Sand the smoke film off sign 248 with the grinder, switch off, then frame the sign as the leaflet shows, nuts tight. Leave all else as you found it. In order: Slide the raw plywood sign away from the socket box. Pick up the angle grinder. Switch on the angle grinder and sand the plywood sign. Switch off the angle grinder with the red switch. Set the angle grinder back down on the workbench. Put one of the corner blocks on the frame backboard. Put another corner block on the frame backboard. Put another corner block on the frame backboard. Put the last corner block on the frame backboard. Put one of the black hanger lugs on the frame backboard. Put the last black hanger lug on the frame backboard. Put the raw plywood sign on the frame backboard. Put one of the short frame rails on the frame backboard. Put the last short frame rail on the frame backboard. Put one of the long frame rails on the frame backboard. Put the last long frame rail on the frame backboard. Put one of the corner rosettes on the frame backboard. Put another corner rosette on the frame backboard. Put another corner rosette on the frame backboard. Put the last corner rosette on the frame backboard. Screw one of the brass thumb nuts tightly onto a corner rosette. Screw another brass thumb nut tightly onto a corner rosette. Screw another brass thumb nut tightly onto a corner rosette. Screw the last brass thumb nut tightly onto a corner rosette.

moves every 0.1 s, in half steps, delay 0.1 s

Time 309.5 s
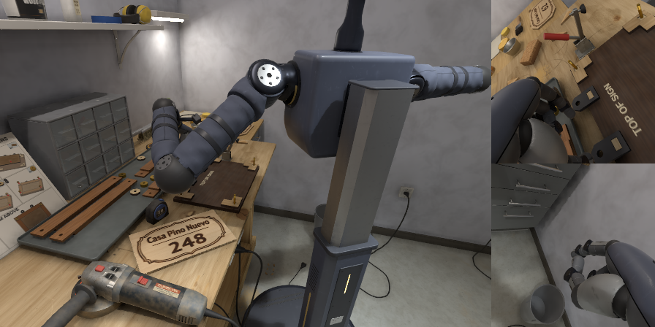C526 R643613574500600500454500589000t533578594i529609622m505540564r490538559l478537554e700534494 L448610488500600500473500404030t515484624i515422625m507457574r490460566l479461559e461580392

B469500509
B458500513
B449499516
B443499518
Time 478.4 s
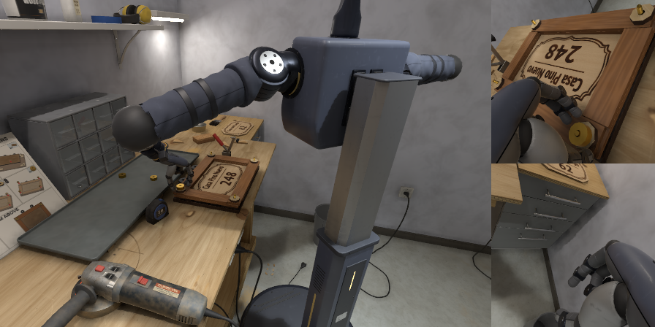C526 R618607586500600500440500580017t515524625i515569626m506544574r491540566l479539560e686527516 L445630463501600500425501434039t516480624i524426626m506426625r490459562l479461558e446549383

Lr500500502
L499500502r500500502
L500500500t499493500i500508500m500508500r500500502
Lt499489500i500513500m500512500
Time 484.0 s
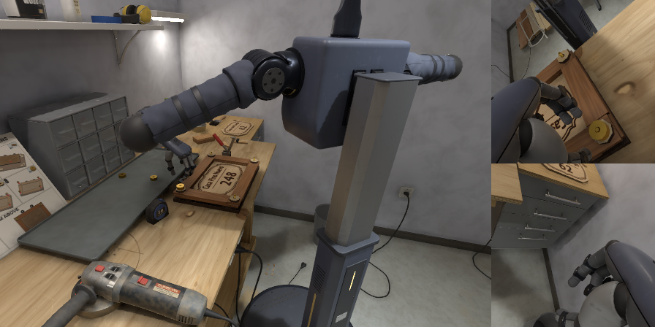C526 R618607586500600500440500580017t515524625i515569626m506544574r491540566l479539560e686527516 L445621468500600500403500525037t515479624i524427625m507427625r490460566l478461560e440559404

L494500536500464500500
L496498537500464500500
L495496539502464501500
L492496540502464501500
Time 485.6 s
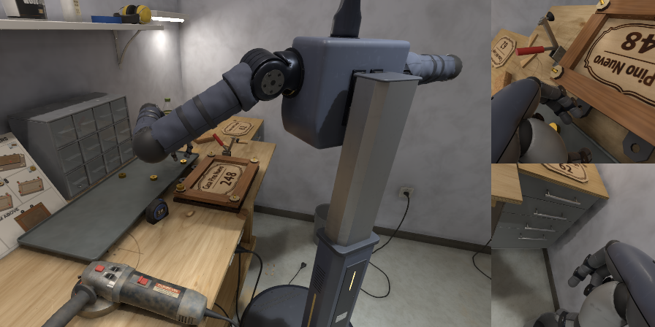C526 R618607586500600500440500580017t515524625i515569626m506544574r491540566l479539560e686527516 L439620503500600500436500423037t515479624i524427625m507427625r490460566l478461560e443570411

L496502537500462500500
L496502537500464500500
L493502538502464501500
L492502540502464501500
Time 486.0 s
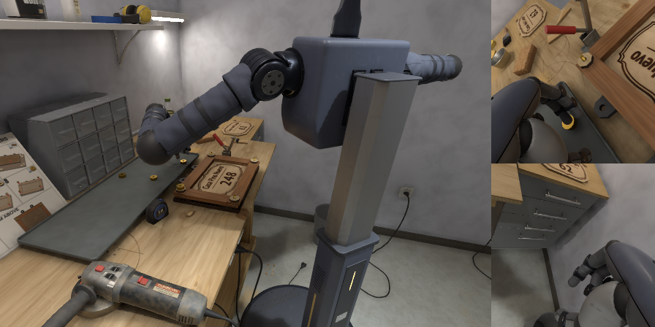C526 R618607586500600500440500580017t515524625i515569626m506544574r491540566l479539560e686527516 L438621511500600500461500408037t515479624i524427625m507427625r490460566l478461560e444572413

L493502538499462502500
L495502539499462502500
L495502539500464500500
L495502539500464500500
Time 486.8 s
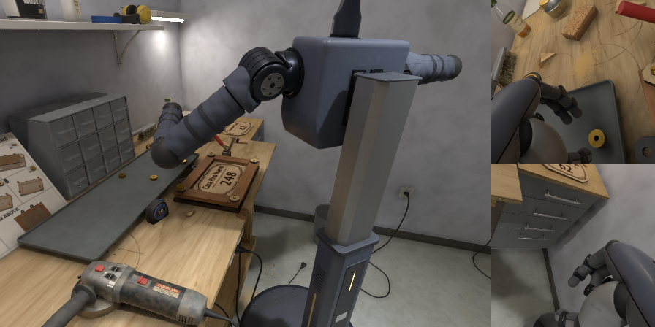C526 R618607586500600500440500580017t515524625i515569626m506544574r491540566l479539560e686527516 L435622527500600500514500401037t515479624i524427625m507427625r490460566l478461560e449581424

L499512504
L500504500
hold
hold
L501512498
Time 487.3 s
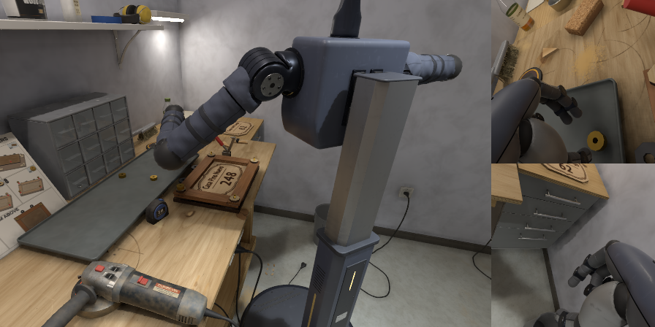C526 R618607586500600500440500580017t515524625i515569626m506544574r491540566l479539560e686527516 L435625528500600500518500402037t515479624i524427625m507427625r490460566l478461560e450582426

L499526497500498500500
L498540499501496498500
L500546500501494498500
L502536501500496500500
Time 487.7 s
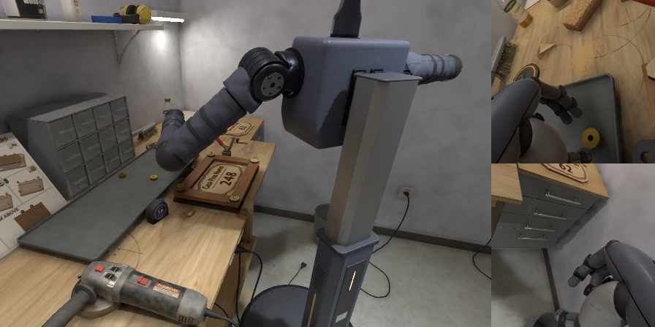C526 R618607586500600500440500580017t515524625i515569626m506544574r491540566l479539560e686527516 L434630528500600500519500402037t515479624i524427625m507427625r490460566l478461560e452584426

L500522500
L500516500
L501516498
L501510498
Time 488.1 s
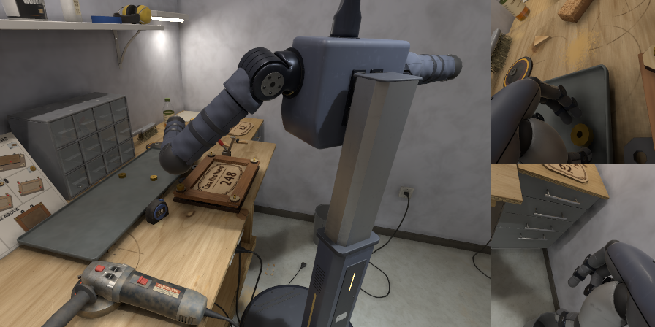C526 R618607586500600500440500580017t515524625i515569626m506544574r491540566l479539560e686527516 L435636528500600500521500402037t515479624i524427625m507427625r490460566l478461560e454586426

hold
hold
Lt500493500i500508500m500509500
Lt500489500i500511500m500512500
Lt500489500i500511500m500512500
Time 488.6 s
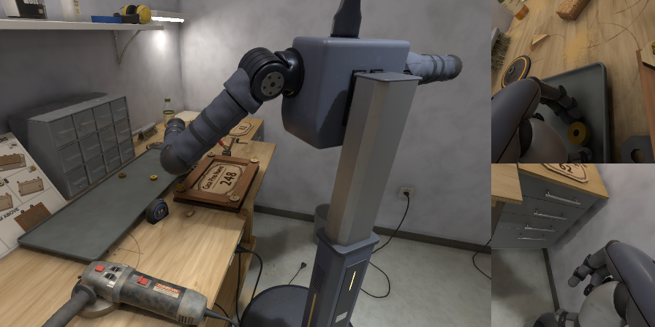C526 R618607586500600500440500580017t515524625i515569626m506544574r491540566l479539560e686527516 L435637528500600500521500402034t515478624i524428625m507428625r490460566l478461560e454586426

Lt500490500i499510500m500506500
Lt500498500i499501500m500502499
Lt501492497i499503498m499505497r500500498l500499498
Lt502485495i498506497m499508496r500500497l501500497
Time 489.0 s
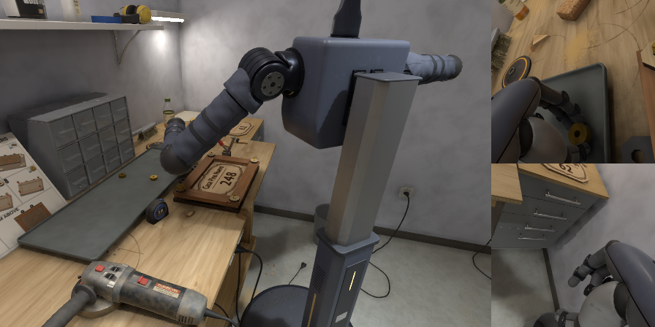C526 R618607586500600500440500580017t515524625i515569626m506544574r491540566l479539560e686527516 L435637528500600500521500402021t515472625i524436626m507436626r490460566l478461560e454586426

Lt502484494i499507497l501499497
Lt501483495i499509498m500509497r500500497l501499497
Lr500500497
Lr500500497l500500498
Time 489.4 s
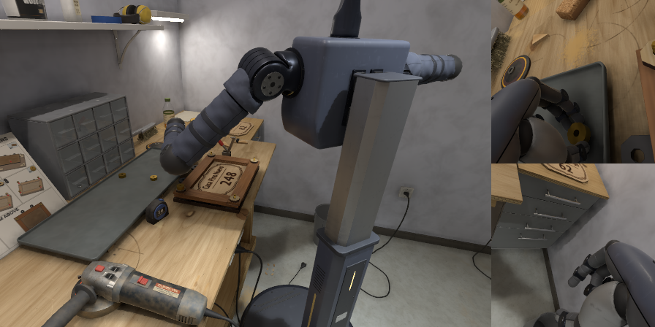C526 R618607586500600500440500580017t515524625i515569626m506544574r491540566l479539560e686527516 L435638528500600500521500402019t515471624i524436625m506437625r490460563l479460556e454586426

Lr500500497l500500498
hold
L500498500r500499497l500499498
L500494500
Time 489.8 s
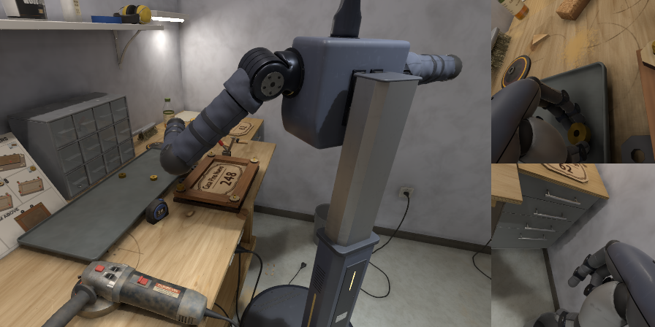C526 R618607586500600500440500580017t515524625i515569626m506544574r491540566l479539560e686527516 L435637528500600500521500402019t515471624i525437626m506437626r490460559l479460554e454586426

L499486502
L499480502i498508497r500499498l500499498
L500470500
L501456498
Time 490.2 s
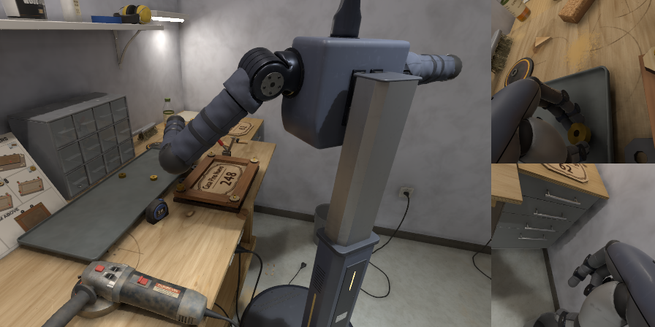C526 R618607586500600500440500580017t515524625i515569626m506544574r491540566l479539560e686527516 L435634528500600500521500402019t515471624i524437625m506437626r490459557l478458551e454586426

L500434500r499499499
L498412499
L508406501500504500500
L525418500498510499500
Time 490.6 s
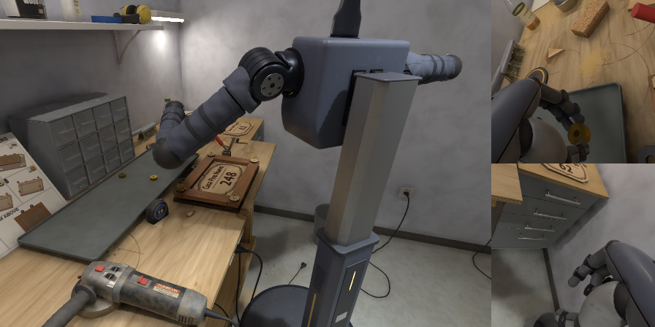C526 R618607586500600500440500580017t515524625i515569626m506544574r491540566l479539560e686527516 L435618528500600500520500402019t515471624i524437625m506437626r490458556l478458551e450582426

L551442501498518499500
L576468501500528500500
L593484501500534500500
L601490502501536498500
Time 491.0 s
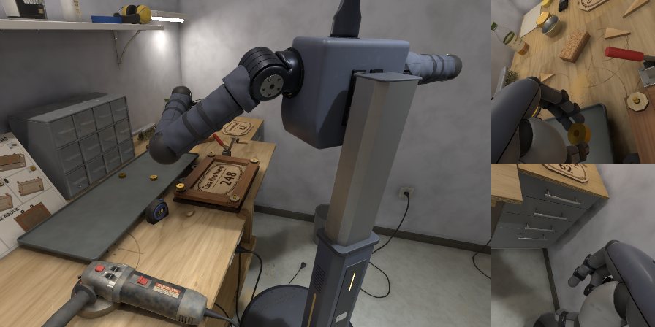C526 R618607586500600500440500580017t515524625i515569626m506544574r491540566l479539560e686527516 L448607528500600500504500400019t515471624i524437625m506437626r490458556l478458551e447578427

L601494502501536498500
L599496501500536500500
L601498502500538500500
L601500502498538499500
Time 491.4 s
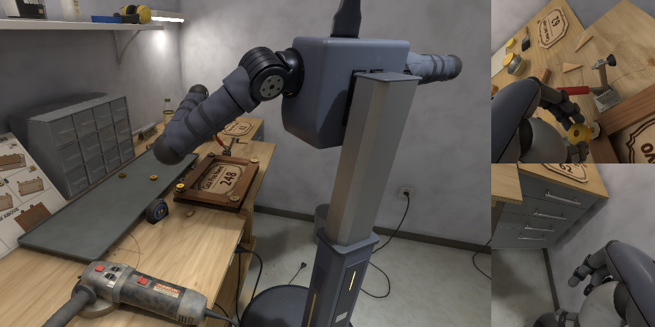C526 R618607586500600500440500580017t515524625i515569626m506544574r491540566l479539560e686527516 L471606529500600500476500403019t515471624i524437625m506437626r490458556l478458551e449581430

L601502502499536497500
L601504502501536498500
L600506499500536500500
L599506501500536500500e531522545
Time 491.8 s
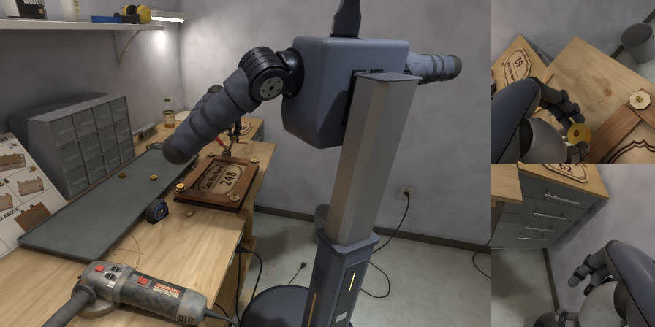C526 R618607586500600500440500580017t515524625i515569626m506544574r491540566l479539560e686527516 L493607529500600500449500414019t515471624i524437625m506437626r490458556l478458551e453584438

L589518501501532498500
L570538501501526498500
L542552500500516500500
L517554500
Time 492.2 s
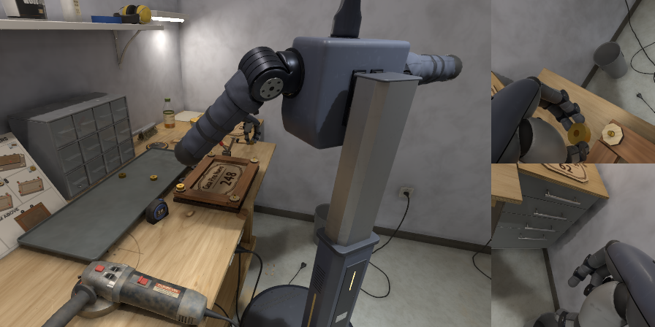C526 R618607586500600500440500580017t515524625i515569626m506544574r491540566l479539560e686527516 L511613529500600500431500427019t515471624i524437625m506437626r490458556l478458551e459589445

L503540499
L499518497501500498500
L498504499
hold
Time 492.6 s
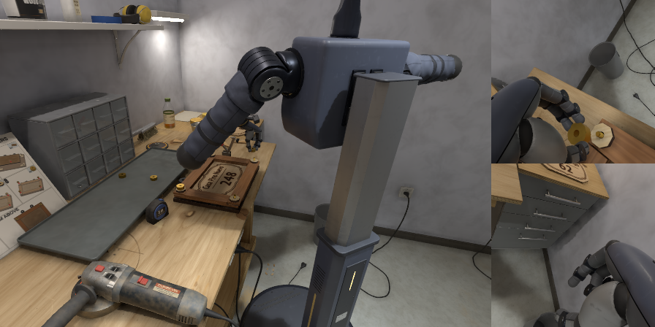C526 R618607586500600500440500580017t515524625i515569626m506544574r491540566l479539560e686527516 L512620529500600500431500428019t515471624i524437625m506437626r490458556l478458551e461591444

hold
L508514494
L516530491
L513528492
L506518496
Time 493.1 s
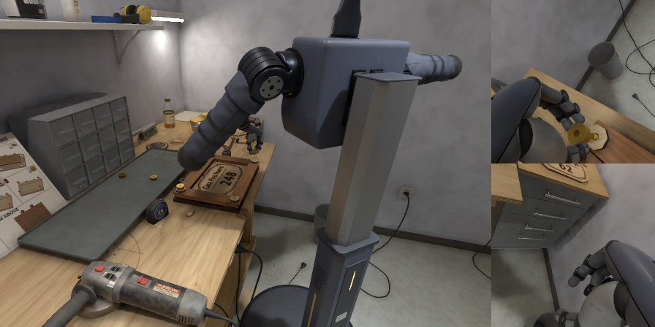C526 R618607586500600500440500580017t515524625i515569626m506544574r491540566l479539560e686527516 L514623528500600500431500428019t515471624i524437625m506437626r490458556l478458551e463592442

hold
hold
L500500500
hold
hold
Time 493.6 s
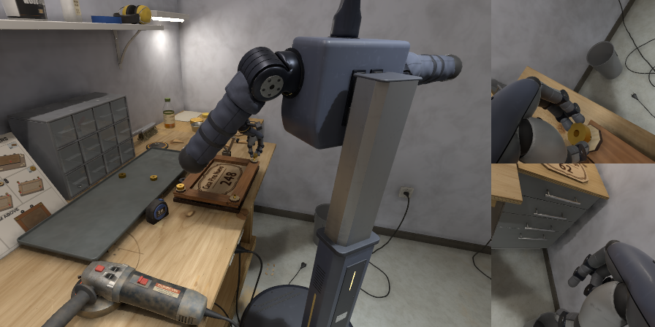C526 R618607586500600500440500580017t515524625i515569626m506544574r491540566l479539560e686527516 L515626528500600500431500428019t515471624i524437625m506437626r490458556l478458551e463593441

L501504498
L501506498
L498508499
L498510499
L500512500
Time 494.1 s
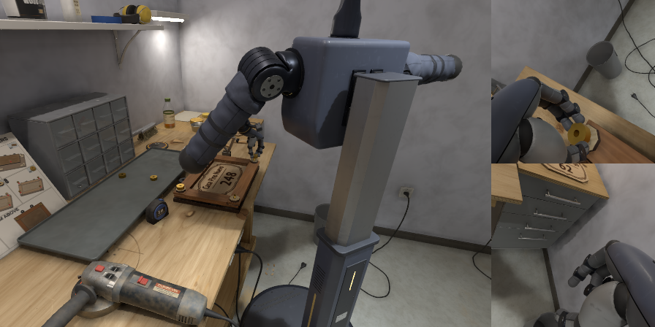C526 R618607586500600500440500580017t515524625i515569626m506544574r491540566l479539560e686527516 L515627527500600500431500428019t515471624i524437625m506437626r490458556l478458551e464593441

L500512500
L500508500
hold
hold
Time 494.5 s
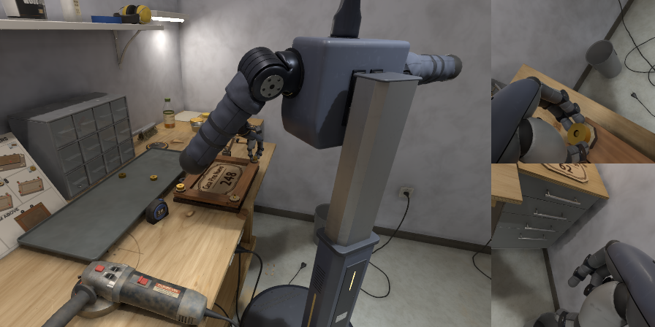C526 R618607586500600500440500580017t515524625i515569626m506544574r491540566l479539560e686527516 L515629528500600500431500428019t515471624i524437625m506437626r490458556l478458551e464594440

L503500503t500492498i499504499m500505498
L505502510t500501500i500501500m500501500
L502502524t500501500i500498500m500498500
L502500537t500500499i500496500m500495500
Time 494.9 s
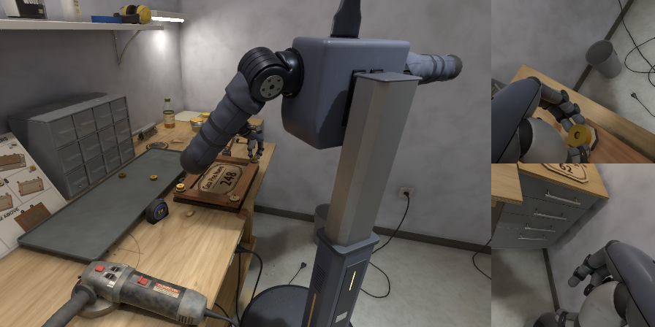C526 R618606585500600500440500580017t515524625i515569626m506544574r491540566l479539560e686527516 L515630529500600500431500428022t515475625i524438625m506439625r490458556l478458551e464594441

L509500541t499499499i500495500m500494500
L517500536500500500500t500500499i500491500m500490500r500501502l500501501
L528498523t502500499r500502506l501503503
L534498506i500494500r500501505l500501504
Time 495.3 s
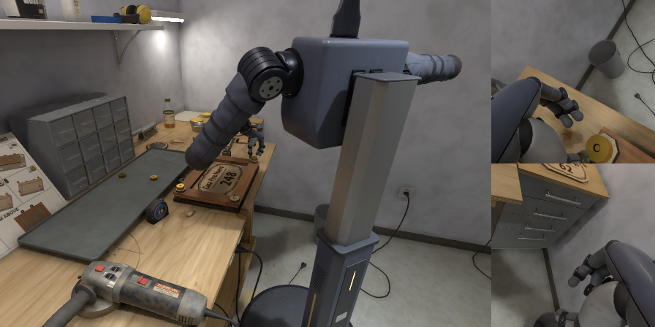C526 R618607586500600500440500580017t515524625i515569626m506544574r491540566l479539560e686527516 L517630536500600500431500428036t513481624i524430625m506429625r490458557l478459551e467594448

L531498490t503501500l500501503
L529498478t505500501r500500502l500501505
L518500468t508501501r500500502
L505502461t510505502r500500502l501500504
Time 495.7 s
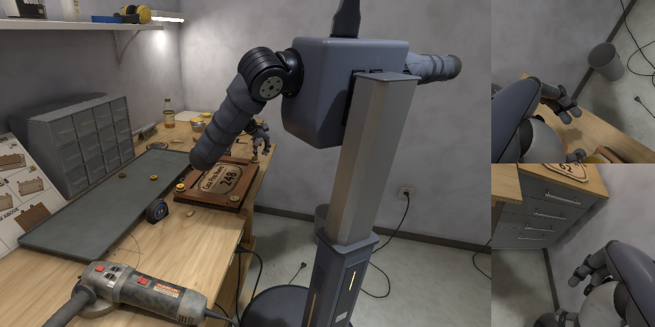C526 R618607586500600500440500580017t515524625i515569626m506544574r491540566l479539560e686527516 L523630535500600500430500428034t510476623i524426625m506426625r490459562l478461557e470595449

L487502464t509509502r500500502l501500502
L471504473t505512502r500500502
L463504491t500512501r500500502
L465502509t497506500
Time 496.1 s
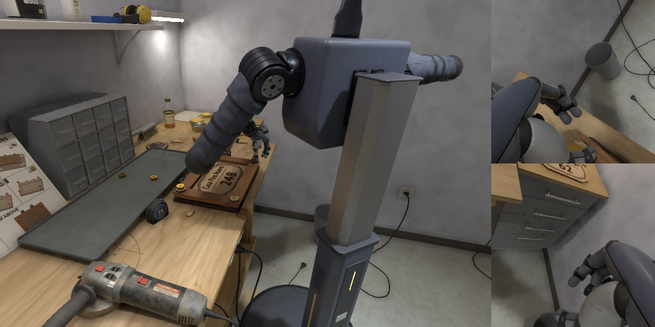C526 R618607585500600500440500580017t515524625i515569626m506544574r491540566l479539560e686527516 L520630528500600500431500428040t521482625i524426625m506426625r490459564l479461559e467595443

L476500521t495500500
L488498528t495496500
L503498529t497495500
L514500526
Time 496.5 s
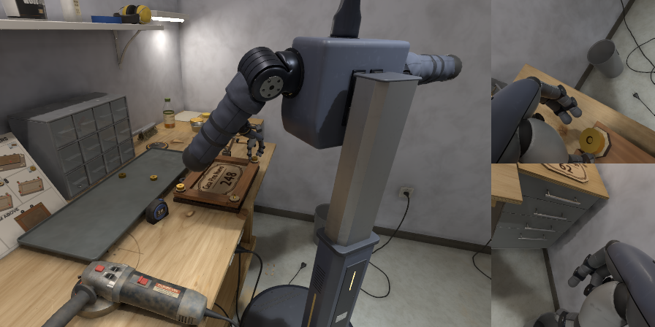C526 R618607586500600500440500580017t515524625i515569626m506544574r491540566l479539560e686527516 L515630533500600500431500428043t515485625i524426625m506426625r490459565l479461559e465594445

L524502517t500495499
L532500507
L532498492t503495499
L529498478t504497500
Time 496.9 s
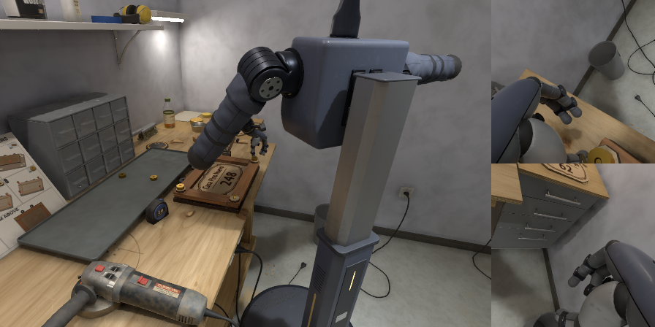C526 R618607586500600500440500580017t515524625i515569626m506544574r491540566l479539560e686527516 L520630537500600500431500428038t511480624i524426625m506426625r490459565l479461559e469594450

L518500468t506499501
L501502462t507503501
L484504467t506506501
L472504477t504509502
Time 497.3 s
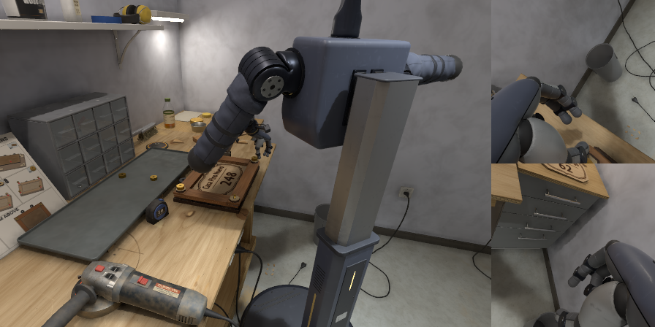C526 R618607586500600500440500580017t515524625i515569626m506544574r491540566l479539560e686527516 L523629531500600500430500428030t517472623i524426625m506426625r490459565l479461559e469595447

L465504490t499511502
L462504506t496512502
L469502521t493509501
L481500531t492505500
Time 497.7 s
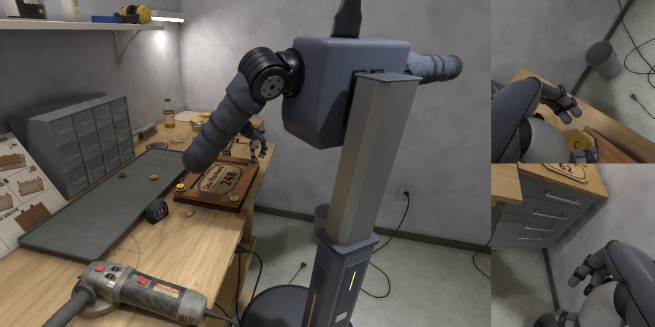C526 R618606585500600500440500580017t515524625i515569626m506544574r491540566l479539560e686527516 L516630530500600500431500428044t520486625i524426625m506426625r490459565l479461559e465594444

L498500531t493499499
L513500528t496497499
L524500517t499495499
L530498506t502494500
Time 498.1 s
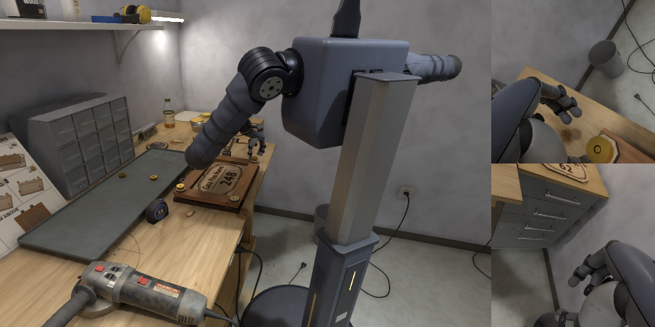C526 R618607586500600500440500580017t515524625i515569626m506544574r491540566l479539560e686527516 L518630537500600500431500428043t512484624i524426625m506426625r490459565l479461559e468594449

L529500491t503495500
L527500478t505495500
L518500468t507498500
L505502461t509502501e501508468
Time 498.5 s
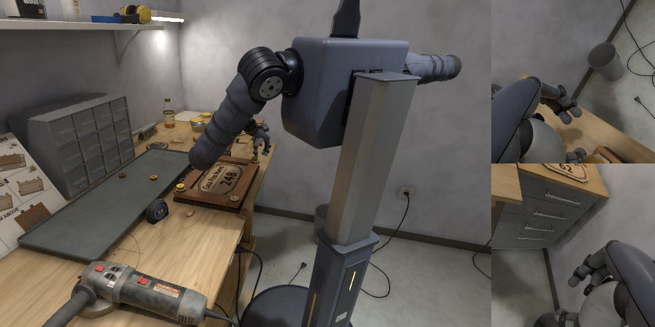C526 R618607586500600500440500580017t515524625i515569626m506544574r491540566l479539560e686527516 L523630535500600500430500428033t510475623i524426625m506426625r490459565l479461559e469595449

L487504466t508506501
L471504475t505509502
L463504489t501510502
L461502503t497510501
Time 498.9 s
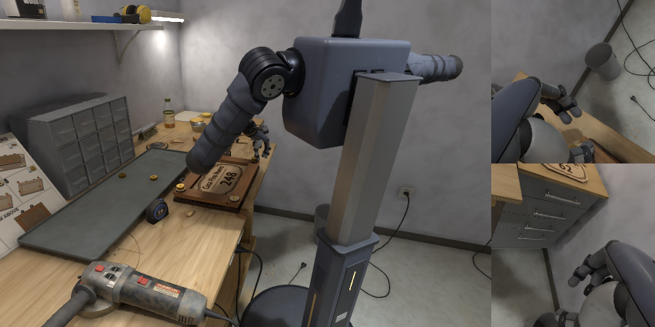C526 R618607585500600500440500580017t515524625i515569626m506544574r491540566l479539560e686527516 L521630529500600500431500428034t522475624i524426625m506426625r490459565l479461559e468595444

L466500501t494508501
L477498492t493505500
L491498490t495499500
L498500495t497496499
